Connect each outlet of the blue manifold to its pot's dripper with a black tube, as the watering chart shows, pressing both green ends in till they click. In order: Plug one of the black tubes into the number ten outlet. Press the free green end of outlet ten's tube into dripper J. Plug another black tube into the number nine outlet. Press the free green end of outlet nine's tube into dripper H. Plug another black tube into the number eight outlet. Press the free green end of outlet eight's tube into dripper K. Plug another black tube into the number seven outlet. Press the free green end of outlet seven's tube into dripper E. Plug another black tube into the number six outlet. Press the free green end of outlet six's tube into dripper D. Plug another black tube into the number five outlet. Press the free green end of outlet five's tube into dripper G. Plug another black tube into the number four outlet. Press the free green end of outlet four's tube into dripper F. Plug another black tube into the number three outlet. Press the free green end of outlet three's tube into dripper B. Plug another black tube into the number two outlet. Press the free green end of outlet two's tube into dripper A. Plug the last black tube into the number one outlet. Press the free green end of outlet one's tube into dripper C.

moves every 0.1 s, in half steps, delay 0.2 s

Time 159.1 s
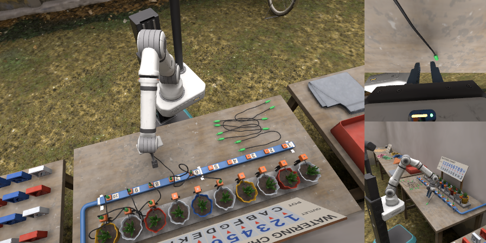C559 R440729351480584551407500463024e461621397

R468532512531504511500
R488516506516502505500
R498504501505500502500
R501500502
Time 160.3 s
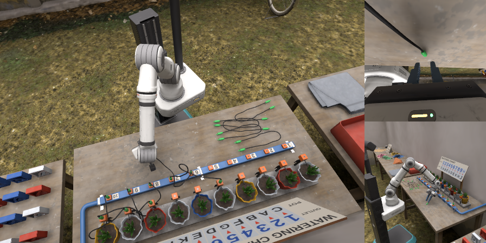C559 R435734353469582547417500444024e461623395

R500502500493490495500
hold
hold
R499518498500500500500
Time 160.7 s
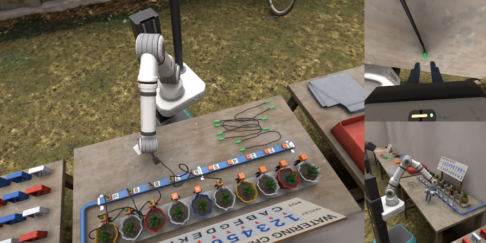C559 R434734353468587538423500436024e461620400

R501534497500498500500
R501534497
R500526500
R500516500
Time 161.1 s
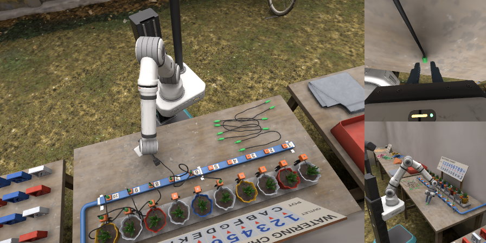C559 R435740353468587538424500435024e461622396

R499508498
hold
hold
R500500500
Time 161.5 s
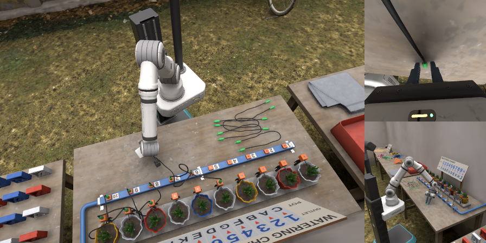C559 R434742353468587538424500435024e461623395

hold
R500500500500500500476
hold
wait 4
R501496502
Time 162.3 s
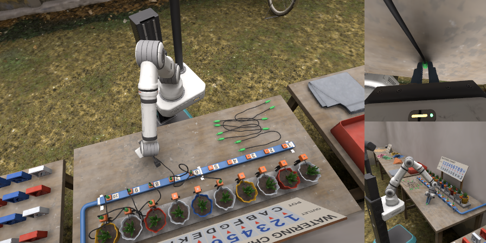C559 R434742353468587538424500435011e461623395

R504474500
R511450499499500498500
R528428497493506495500
R549416495486512489500
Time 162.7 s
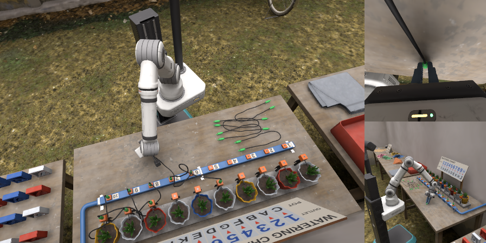C559 R436736353468587538424500435011e462621398

R570418491481514485500
R581430487480516483500
R591440484477518482500
R597448483474518484500
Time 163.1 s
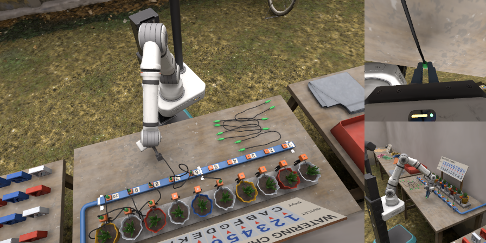C559 R450719351480594528418500443011e465613413

R601456481474518484500
R603462478473518483500
R605466477471518483500
R605470477470520486500
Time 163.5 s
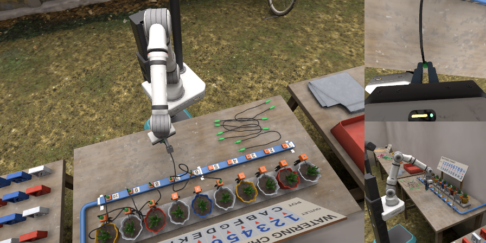C559 R471709347494599510411500455012e470609424

R606476474471520488500
R607478472469518489500
R608482469469518489500
R607484467469518489500
